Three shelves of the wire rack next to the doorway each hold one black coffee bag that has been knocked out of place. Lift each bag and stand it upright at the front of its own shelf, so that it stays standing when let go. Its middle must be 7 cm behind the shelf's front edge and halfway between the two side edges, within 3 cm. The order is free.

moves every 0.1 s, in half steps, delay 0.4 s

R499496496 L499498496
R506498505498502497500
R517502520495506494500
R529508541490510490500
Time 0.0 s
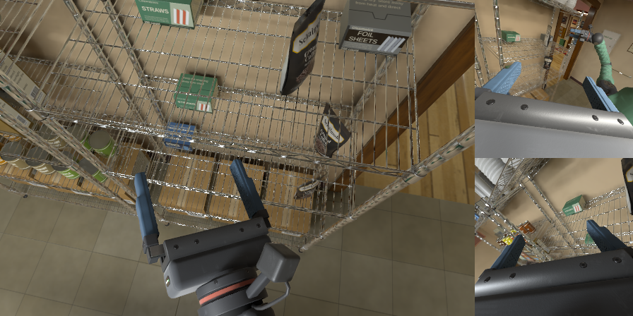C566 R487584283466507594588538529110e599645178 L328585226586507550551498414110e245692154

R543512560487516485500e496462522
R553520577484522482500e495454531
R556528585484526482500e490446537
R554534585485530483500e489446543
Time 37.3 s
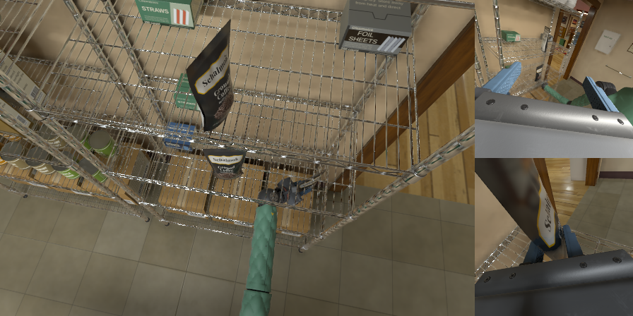C566 R572811353583540540543500410032e507777206 L329585226586507550551498414110e244691153

R396496482502482499500
R397494483502482499500
R391496482500480500500
R396496482500480500500e473512466
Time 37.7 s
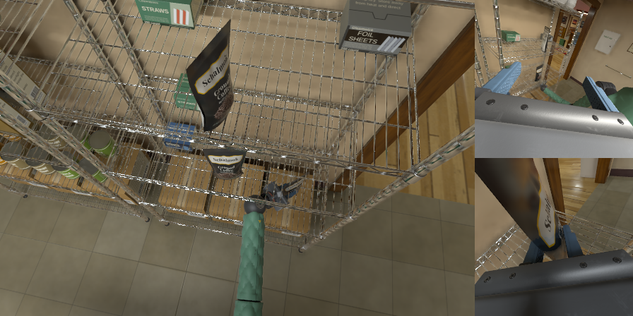C566 R553811350578540549553500415032e501781197 L328585226586507550551498414110e244691153

R394498480502480499500
R398494482502482499500
R393496481500482500500
R397496483500482500500
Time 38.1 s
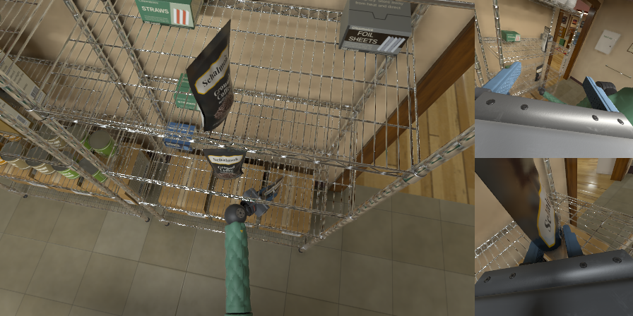C566 R533811347571540558564500423032e498783190 L328585226586507550551498414110e244691154

R398502482502482499500
R407506484502484499500e473506483
R435522488500488500500e474504492
R460538492500492500500
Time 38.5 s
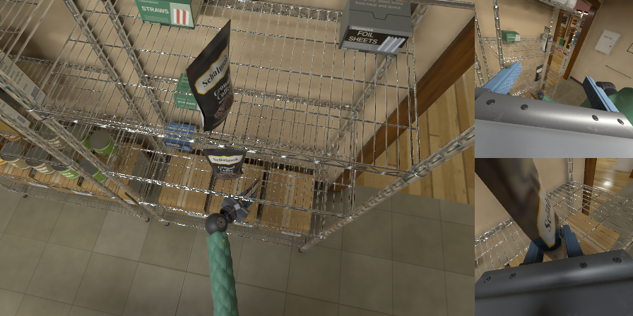C566 R507811343561540569575500434032e492785180 L328585226586507550551498414110e244691154

R485538496
R496530498
R500516500
hold
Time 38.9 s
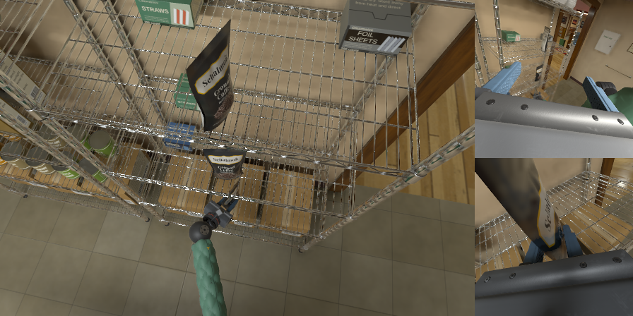C566 R491817340555539574581500441032e488786176 L328585226586507550551498414110e244691154

hold
hold
hold
hold
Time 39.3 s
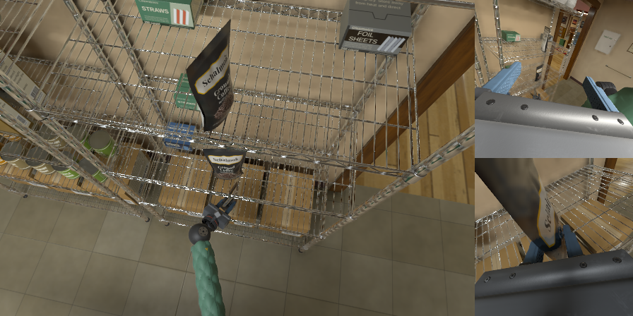C566 R490821340554539574581500441032e487786177 L328585226586507550551498414110e244691154

R503498500
hold
R503498500
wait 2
R502498499500500500522
hold
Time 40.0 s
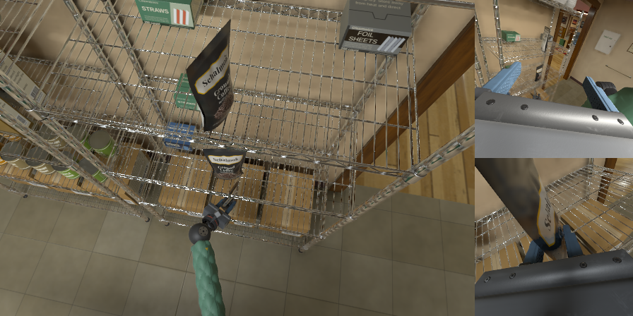C566 R491821341554539574581500441032e487786177 L328585226586507550551498414110e244691154

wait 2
R502498499
hold
R497498492500500500540
R489498481500500500540
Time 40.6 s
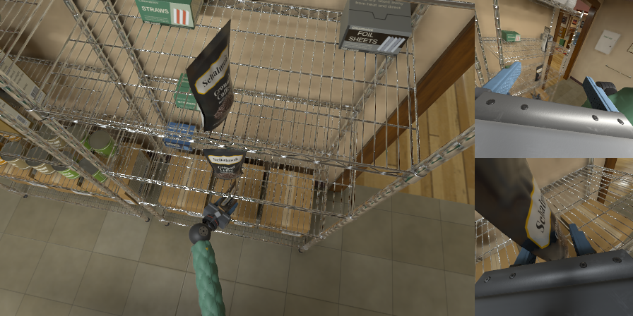C566 R491821341554539574581499441054e487786177 L328585226586507550551498414110e244691154

R478498466501500502534
R466498450
R456498433
R453496421
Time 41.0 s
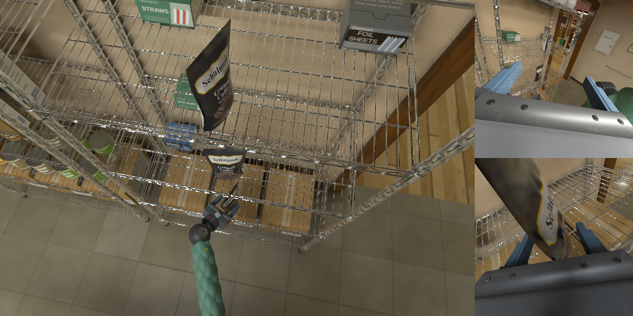C566 R490821339554539574581499441094e487786175 L328585226586507550551498414110e244691154

R460498418e475500432
R472498424e480496435
R483498436e489494447
R490498453e493494463
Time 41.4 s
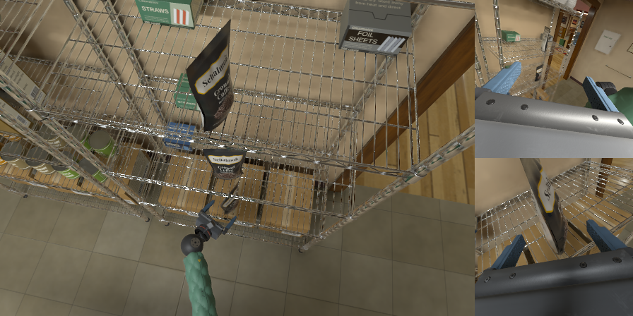C566 R481821325554539574581500441110e483786163 L328585226586507550551498414110e244691154

R497502472e494498482
Re496500495
hold
R503498500
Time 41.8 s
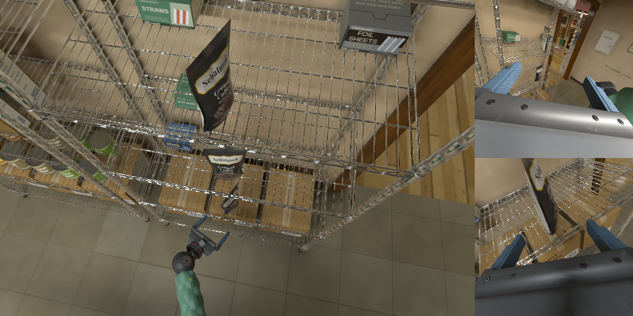C566 R476821311554539575581500441110e481785150 L328585225586507550551498414110e244691154

hold
R502498499
hold
hold
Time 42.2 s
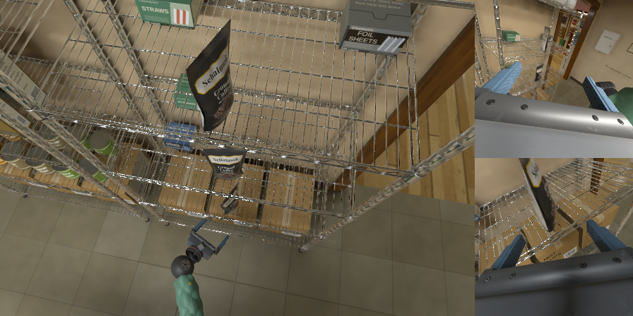C566 R476821310554539575581500441110e481785149 L328585226586507550551498414110e244691154

hold
hold
hold
hold
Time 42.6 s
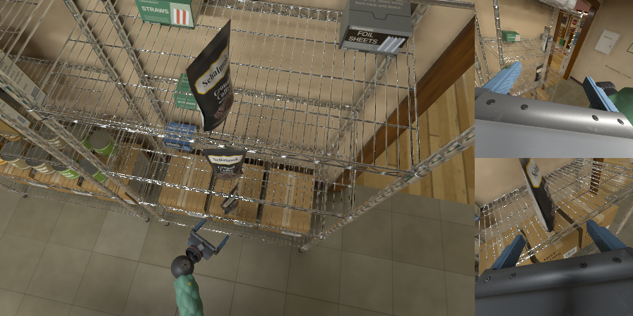C566 R476821310554539574581500441110e481785149 L328585225586507550551498414110e244691154

hold
hold
hold
hold
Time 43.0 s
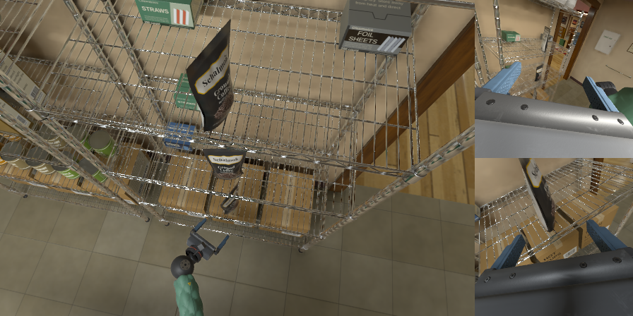C566 R476821310554539574581500441110e481785149 L328585225586507550551498414110e244691154

done
